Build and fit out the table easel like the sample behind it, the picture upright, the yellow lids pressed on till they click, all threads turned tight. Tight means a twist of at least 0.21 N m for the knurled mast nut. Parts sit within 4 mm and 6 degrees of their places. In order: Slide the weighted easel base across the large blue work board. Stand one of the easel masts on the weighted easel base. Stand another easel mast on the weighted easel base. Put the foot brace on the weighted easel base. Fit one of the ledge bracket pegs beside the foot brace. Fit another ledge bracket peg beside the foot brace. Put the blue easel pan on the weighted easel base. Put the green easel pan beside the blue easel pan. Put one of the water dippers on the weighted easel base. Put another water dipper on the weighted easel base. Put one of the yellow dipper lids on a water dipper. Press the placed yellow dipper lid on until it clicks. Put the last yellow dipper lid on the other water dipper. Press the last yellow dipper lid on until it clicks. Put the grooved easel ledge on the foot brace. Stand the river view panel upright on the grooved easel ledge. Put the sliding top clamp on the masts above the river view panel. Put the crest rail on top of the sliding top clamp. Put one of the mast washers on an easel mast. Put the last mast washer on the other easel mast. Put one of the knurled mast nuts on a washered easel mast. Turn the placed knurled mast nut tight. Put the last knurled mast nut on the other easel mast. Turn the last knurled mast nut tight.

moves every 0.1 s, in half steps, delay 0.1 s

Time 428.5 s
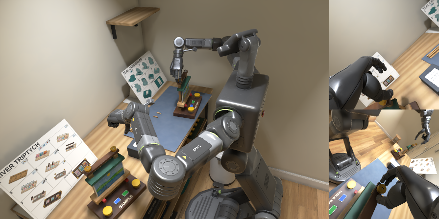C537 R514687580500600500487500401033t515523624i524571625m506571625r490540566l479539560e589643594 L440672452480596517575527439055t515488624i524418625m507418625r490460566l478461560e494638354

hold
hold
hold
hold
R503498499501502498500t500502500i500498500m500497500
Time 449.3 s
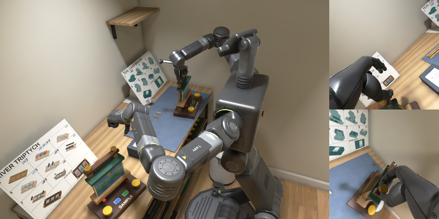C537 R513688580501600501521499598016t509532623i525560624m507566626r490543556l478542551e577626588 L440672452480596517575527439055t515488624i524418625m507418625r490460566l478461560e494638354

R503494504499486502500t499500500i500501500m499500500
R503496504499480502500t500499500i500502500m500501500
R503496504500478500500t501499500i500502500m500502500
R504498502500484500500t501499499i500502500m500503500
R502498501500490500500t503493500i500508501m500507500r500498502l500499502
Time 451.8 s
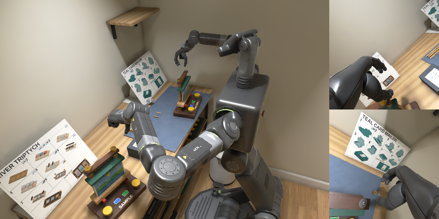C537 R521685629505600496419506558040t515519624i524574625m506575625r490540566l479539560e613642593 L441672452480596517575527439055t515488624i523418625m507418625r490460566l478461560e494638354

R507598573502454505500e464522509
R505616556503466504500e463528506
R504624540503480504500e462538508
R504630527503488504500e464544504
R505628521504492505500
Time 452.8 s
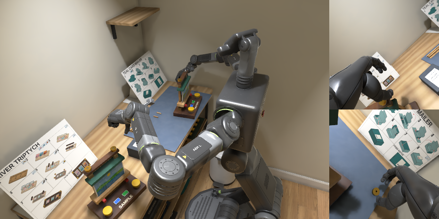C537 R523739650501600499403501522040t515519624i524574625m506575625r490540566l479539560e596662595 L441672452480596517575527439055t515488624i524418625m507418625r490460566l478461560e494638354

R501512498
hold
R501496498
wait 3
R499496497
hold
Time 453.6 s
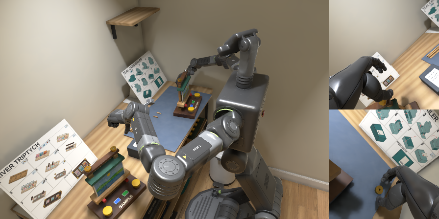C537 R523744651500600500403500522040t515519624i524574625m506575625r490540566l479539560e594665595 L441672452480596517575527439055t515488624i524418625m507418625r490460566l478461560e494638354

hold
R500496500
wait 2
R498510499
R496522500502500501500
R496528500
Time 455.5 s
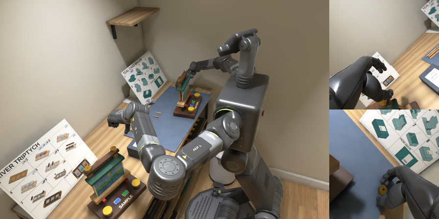C537 R522750651500600500403500522031t515523624i524569625m506570625r490540566l479539560e590670593 L441672452480596517575527439055t515488624i524418625m507418625r490460566l478461560e494638354

Rt500497500i500496500
Rt500501499i500499499m500497498
Rt500506498i499497499m500494498r500500497l500500498
Rt501512497i499496499m500494498l501500497
Rr500500497
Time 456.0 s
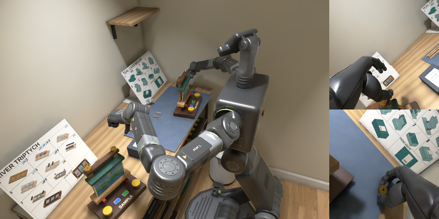C537 R522750651500600500403500522021t515527624i523562625m506564625r490540565l479539559e590670593 L441672452480596517575527439055t515488624i524418625m507418625r490460566l478461560e494638354

Ri500496499m499493498r500500497l501501497
Rt500508498m499494498r500500497
Rt500506499i500498499m500495498r500500497l500500498
Rr500501497l500500498
R501492498t500507499l500500498
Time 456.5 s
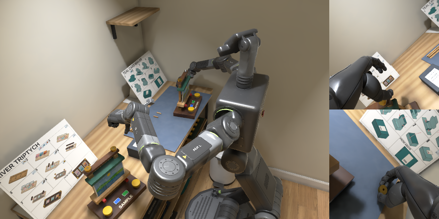C537 R522750651500600500403500522019t515528624i524561625m506564625r490540560l479540555e590670593 L441672452480596517575527439055t515488624i524418625m507418625r490460566l478461560e494638354

R501468494500498500500r500501498l500501498
R503438490498496499500
R504406475497490496500r500501498l500501498
R507386461496484495500
R508376450494478495500
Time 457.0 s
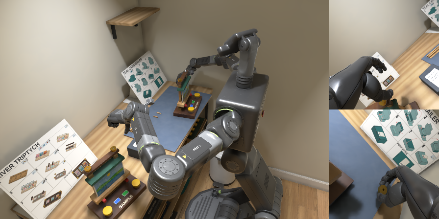C537 R522740649501600499402501519020t515528624i524562624m507564625r490541557l478541552e595663595 L440672452480596517575526439055t515488624i524418625m507418625r490460566l478461560e494638354

R511376443493476492500t500509497i499497499m499494498r499501499l500501499
R509376439491474491500t500511497e534452499
R508374437491472491500i499496499m500493498e523454498 Le500498500
R506376436491472491500r500501500
R507378434492470489500
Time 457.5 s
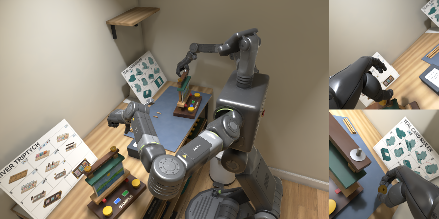C537 R524709635507600495400507498019t515529624i523562624m506564625r490542556l478542551e606650595 L441672452479596517575527439055t515488624i524418625m507418625r490460566l478461560e494637354

R504378430490466488500
R501384431488464487500
R496394433489462486500e458460499
R493416438491464487500e456462498
R492462453494472490500
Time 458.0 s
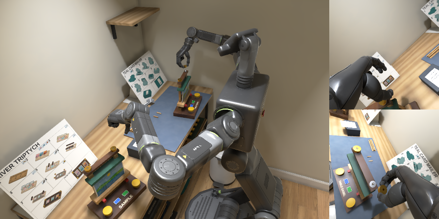C537 R526681619519598491406516470019t515529624i523561624m507564626r490543556l478542550e603643595 L441672452480596517575527439055t515488624i524418625m507418625r490460566l478461560e494638354

R497504471494482495500
R500518487
hold
hold
R500498500500500500500t499507499i500498500m499494498
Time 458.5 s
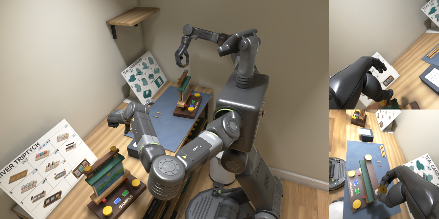C537 R525678613525596491412519456019t515529624i523561624m507564626r490543556l478542550e599641595 L440672452480596517575527439055t515488624i524418625m507418625r490460566l478461560e494638354

hold
hold
R501504498
R503512499502500501500
R503518499
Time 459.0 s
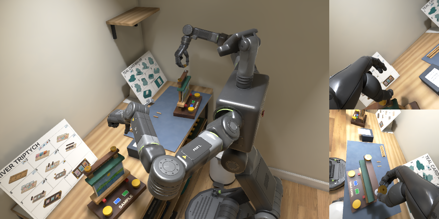C537 R525679613525596491412519456020t515528624i523561625m506564626r490543556l478542550e599641595 L440672452480596517575527439055t515488624i524418625m507418625r490460566l478461560e494638354

R503518499
R501514498
R501510498
R504504497
R506502496501500503500
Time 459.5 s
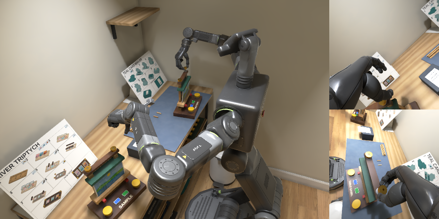C537 R525683613525597492412519456020t515528624i523561625m506564626r490543556l478542550e600642595 L441672452480596517575527439055t515488624i524418625m507418625r490460566l478461560e494638354

R506500496503500508500
R509500496504500513500
R509498496509500522500
R511498497511500531500
R509500496510500532500
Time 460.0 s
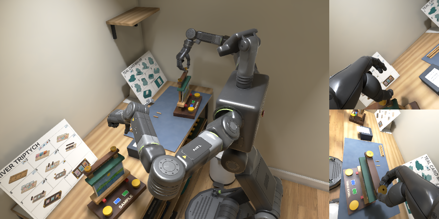C537 R526684612516599495411512457020t515528624i523561625m506564626r490543556l478542550e607644595 L440672452480596517575526439055t515488624i524418625m507418625r490460566l478461560e494638354

R506502496509500527500
R504504497
R500506500502500505500
hold
R498500499
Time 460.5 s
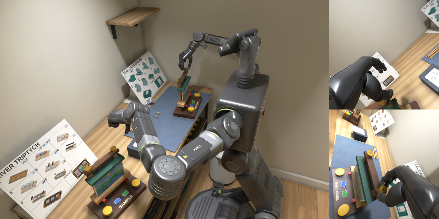C537 R527685612498600501410499457020t515528624i524561625m506564626r490543556l478542550e617648593 L441672452480596517575527439055t515488624i524418625m507418625r490460566l478461560e494638354

hold
hold
R498500499
R496502498500502500500
R496502498500514500500
R498500499500534500500
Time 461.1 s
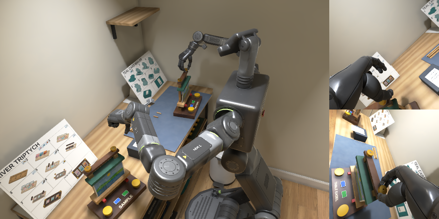C537 R527686612498600501409498458020t515528624i523561625m506564626r490543556l478542550e617648593 L441672452480596517575527439055t515488624i524418625m507418625r490460566l478461560e494638354

R499500497501560498500
R501500498501584498500
R498500499500596500500
R497500501499600502500t501510497i499497499
R497500501499600502500t501511497i499496499m500493498
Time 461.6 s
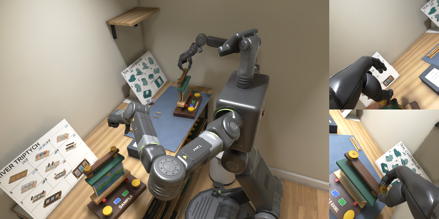C537 R526686612500600502401500510019t514528624i523561625m506564626r490543556l478542550e624650591 L441672452480596517575527439055t515488624i524418625m507418625r490460566l478461560e494638354

R497500501500602500500t501512497m500493497
R496500503500606500500e456478511 Le500502500
R496500503500612500500
R498500504501618498500t502511497
R498500504501622498500
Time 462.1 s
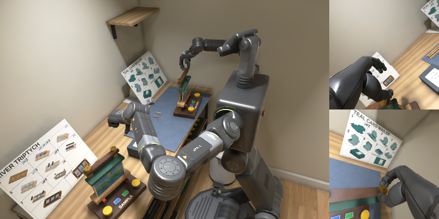C537 R526686613501600501446499584019t514528624i523561625m506564625r490543556l478542550e618647593 L441672452479596517575527439055t515488624i524418625m507418625r490460566l478461560e494638354

R498500504501622498500e386468507
R499500502501590498500
R501498498501546498500
R503500499t502510498
Rt502507498i500498499m500494498
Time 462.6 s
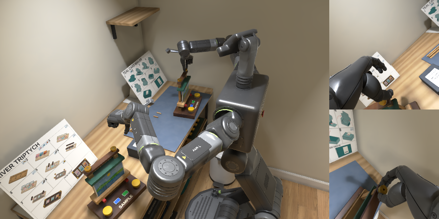C537 R525686613502600501524498597019t514529624i523561625m506564625r490543556l478542550e598641595 L440672452480596517575526439055t515488624i524418625m507418625r490460566l478461560e494638354

hold
hold
hold
hold
Re497480496
Re503468495
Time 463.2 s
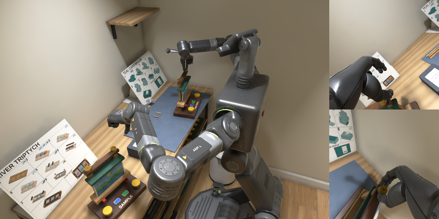C537 R526686613502600501525498597019t515528624i524561625m506564625r490543556l478542550e597641595 L441672452480596517575527439055t515488624i524418625m507418625r490460566l478461560e494638354

Re501466494
Re499466493
Re497466492
hold
hold
